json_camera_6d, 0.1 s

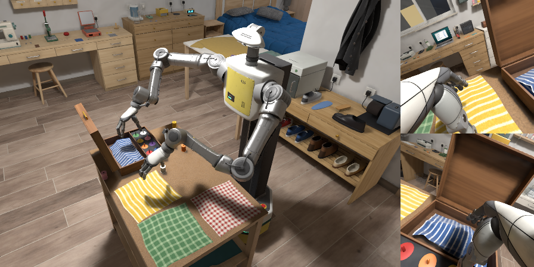R -403 -6 1540, 10 91 41, -84 30 -46, 103, tips 9 -8 134, 25 110 136, 7 111 135, -12 111 132. L -242 179 1331, -19 68 71, 77 -35 54, 103, tips 9 8 133, 25 -111 135, 6 -111 135, -11 -111 131. Base. Camera 1054, 2 -81 -59
{"right": {"position": [-0.403, -0.006, 1.540], "rotation": [0.542, 0.299, -0.786, -0.835, 0.297, -0.463], "gripper": 0.103, "thumb": [0.009, -0.008, 0.134], "index": [0.025, 0.110, 0.136], "middle": [0.007, 0.111, 0.135], "ring": [-0.012, 0.111, 0.132]}, "left": {"position": [-0.242, 0.179, 1.331], "rotation": [-0.610, -0.650, 0.454, 0.769, -0.345, 0.539], "gripper": 0.103, "thumb": [0.009, 0.008, 0.133], "index": [0.025, -0.111, 0.135], "middle": [0.006, -0.111, 0.135], "ring": [-0.011, -0.111, 0.131]}, "base": [0.000, 0.000, 0.000]}

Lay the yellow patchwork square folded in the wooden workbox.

{"right": {"position": [-0.376, 0.019, 1.506], "rotation": [0.563, 0.305, -0.768, -0.821, 0.311, -0.478], "gripper": 0.103, "thumb": [0.009, -0.008, 0.134], "index": [0.025, 0.110, 0.136], "middle": [0.007, 0.111, 0.135], "ring": [-0.012, 0.111, 0.132]}, "left": {"position": [-0.237, 0.189, 1.319], "rotation": [-0.615, -0.633, 0.470, 0.769, -0.352, 0.534], "gripper": 0.103, "thumb": [0.009, 0.008, 0.134], "index": [0.025, -0.111, 0.136], "middle": [0.007, -0.110, 0.135], "ring": [-0.011, -0.111, 0.131]}, "base": [0.000, 0.000, 0.000]}
